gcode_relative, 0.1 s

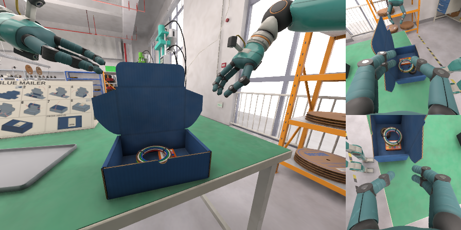R 550 -234 222, 11 53 -84, 99 2 15, 36, tips 0 -27 145, 12 26 146, -12 26 146. L 505 122 282, 4 -90 -43, -98 4 -18, 31, tips 0 25 145, 12 -23 146, -12 -23 146. Base. Head -9 14. Camera 199 -15 236, 96 -15 -24, -16 -99 0

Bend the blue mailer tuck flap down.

T1 G91 G1 X5.1 Y1.2 Z2.2 A2.2 B1.4 C-2.8 S36.4
T2 G91 G1 X6.5 Y3.3 Z3.3 A-2.3 B1.3 C2.4 S31.9
